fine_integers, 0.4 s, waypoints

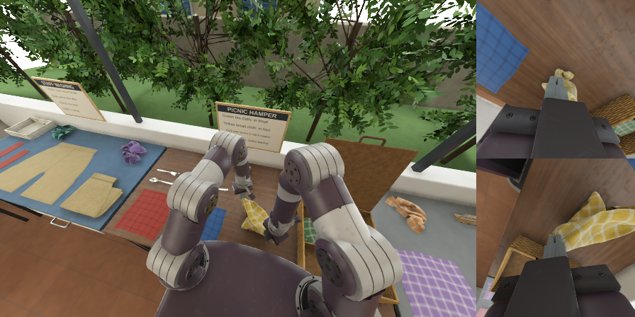R 257 -66 210, 1 0 -100, 71 71 1, 3. L 444 112 164, 1 0 -100, 54 -84 0, 2. Base. Head 15 48. Camera 19 21 957, 64 17 -74, 26 -97 0
25672,-6577,21022,12005,28977,76,267,44353,11239,16388,30121,8913,186,243,0,0,0,2619,8389

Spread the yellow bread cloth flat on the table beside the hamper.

25510,-5841,25643,12101,28891,-18,557,44208,12408,22202,29846,9852,110,0,3,0,0,2615,8389
